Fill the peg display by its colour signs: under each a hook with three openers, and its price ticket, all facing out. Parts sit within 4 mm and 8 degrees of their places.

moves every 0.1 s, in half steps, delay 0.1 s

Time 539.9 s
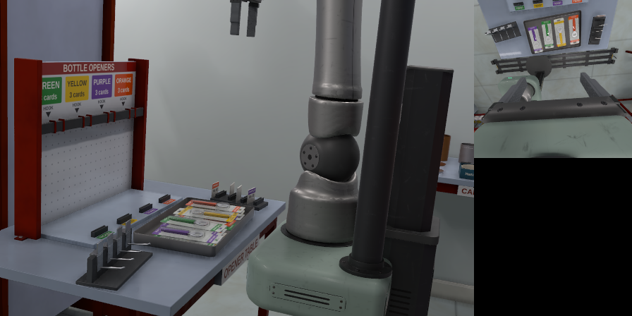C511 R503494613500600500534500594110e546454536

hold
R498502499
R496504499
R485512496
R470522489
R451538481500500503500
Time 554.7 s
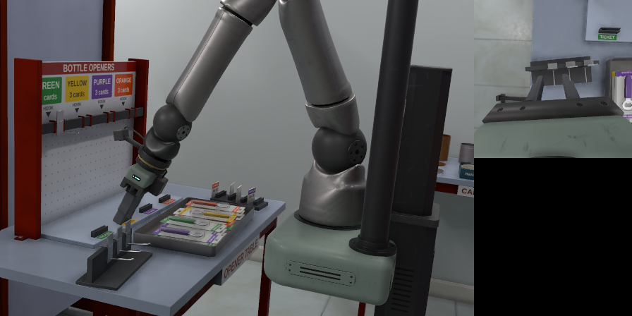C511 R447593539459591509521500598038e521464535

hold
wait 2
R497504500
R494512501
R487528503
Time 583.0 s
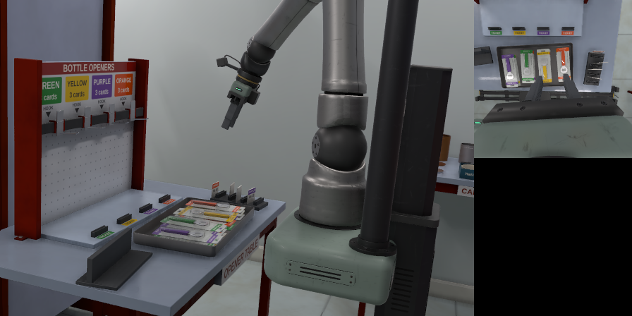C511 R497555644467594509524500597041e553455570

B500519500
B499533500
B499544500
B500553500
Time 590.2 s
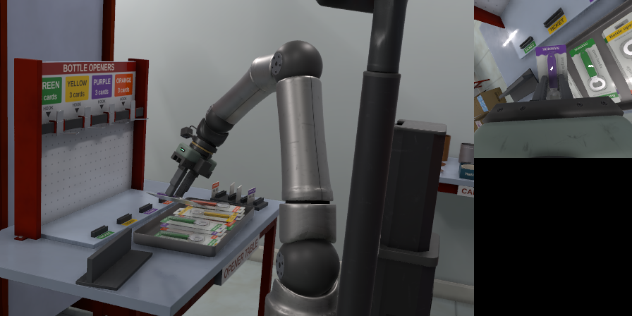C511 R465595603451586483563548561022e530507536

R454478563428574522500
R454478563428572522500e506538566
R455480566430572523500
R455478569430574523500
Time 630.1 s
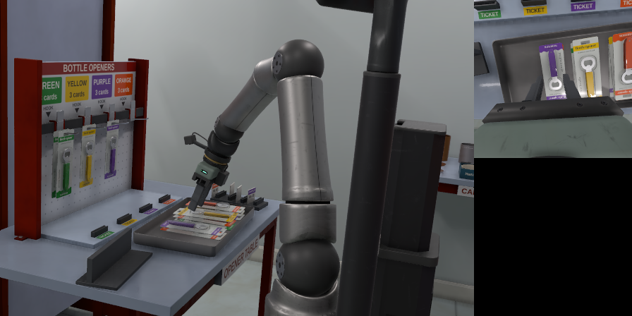C511 R480605614468594510531500595040e531507534

R492528504500496500500
R488540506500496500500
R485546506500496500500
R486544504502496501500
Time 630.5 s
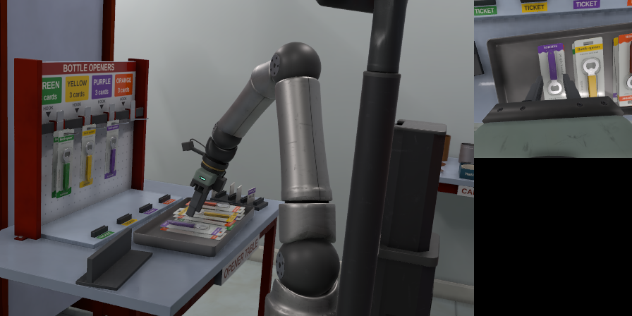C511 R478611614467594510529500596040e529508538

R490532502502496501500
R494516501500498500500
R497506500
hold
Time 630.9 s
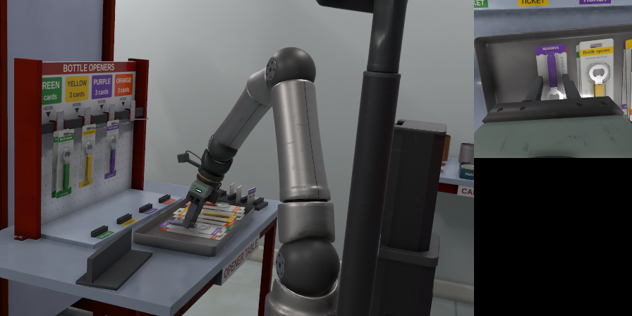C511 R476618615467594509526500596040e528511543

hold
R500500500500500500460
hold
hold
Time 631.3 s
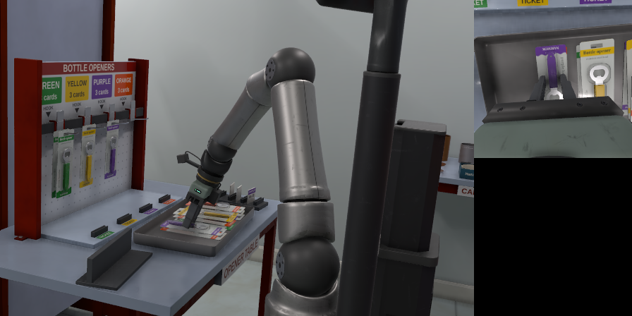C511 R476618615467594509526500596023e528511543

hold
R500498500
R500492500
R500480500
R499454502
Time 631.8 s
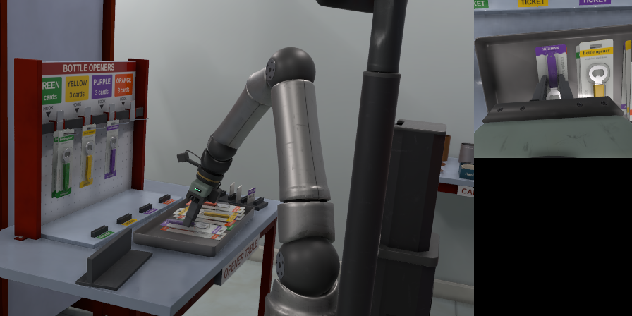C511 R476617615467594509526500596023e528511543

R496430502494506501500
R489422507481518505500
R479430514466534511500
R470452522451552517500
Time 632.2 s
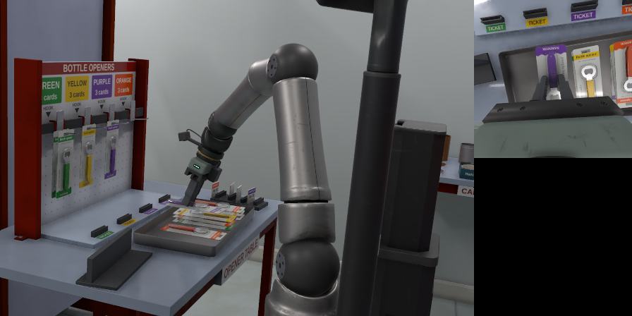C511 R474602616465594503536510593023e528509539

R457470527437564521500
R452478531430572523500
R452478534427574524500
R451478535427574524500e505540561
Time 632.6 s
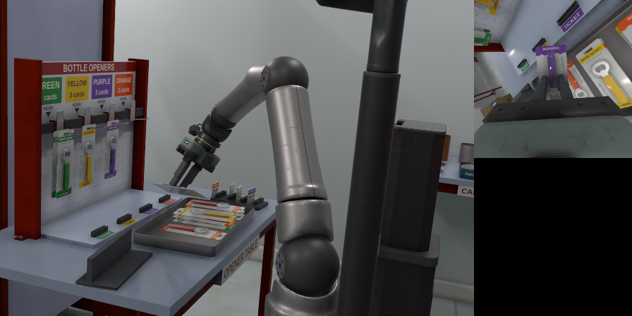C511 R465595622447583482568554549023e526515551

R450480540427574524500
R450478540429574525500
R449478544429576525500
R452476546428576522500
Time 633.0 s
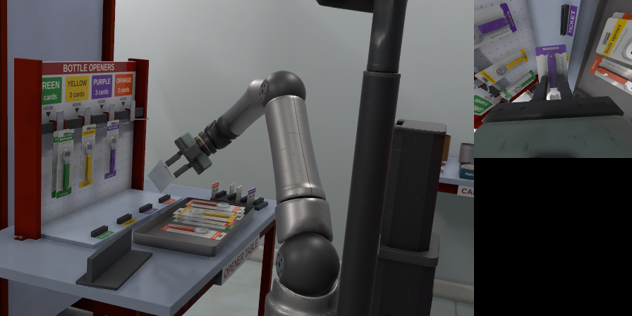C511 R454590631422559479562573472023e527523562

R455478546428574522500
R454480548427576524500
R454482550428576522500
R451482551431572522500
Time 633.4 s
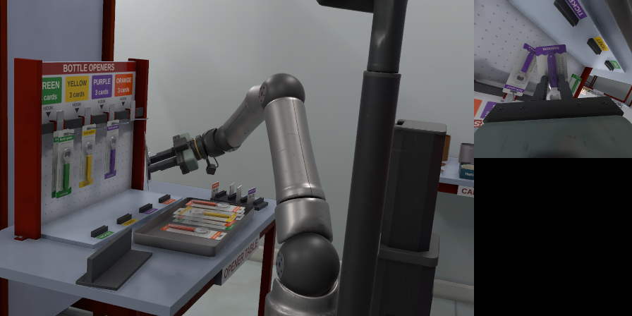C511 R444585642407537502516546413023e526525564

R451484548438566519500
R453490539452552515500
R458494530468534508500
R471498517485518503500
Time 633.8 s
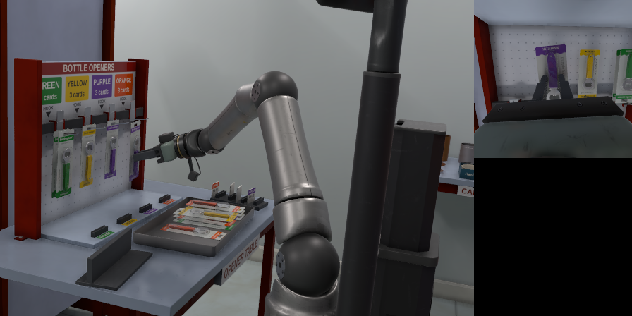C511 R433582652409531528472504404023e522524562

R485500506
R497500500500502500500
R500500500
R500498500
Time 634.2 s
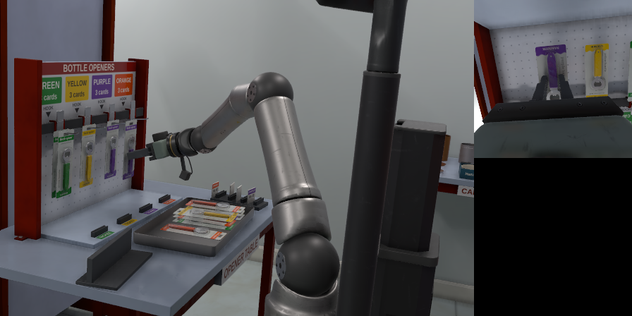C511 R430582653411532531467500406023e520524562

hold
hold
R497500500
R493498502
R489498504
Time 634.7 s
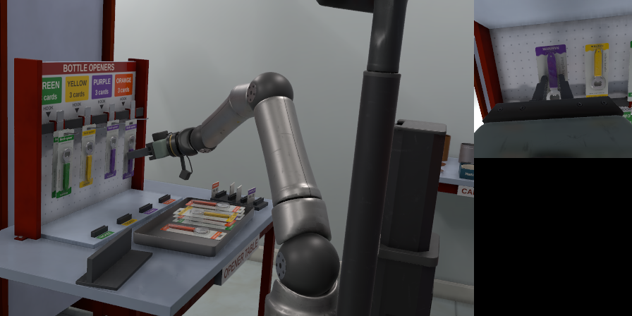C511 R430582653411532531467500406023e520524562

R486500504
R483504505
R479506506
R478506508
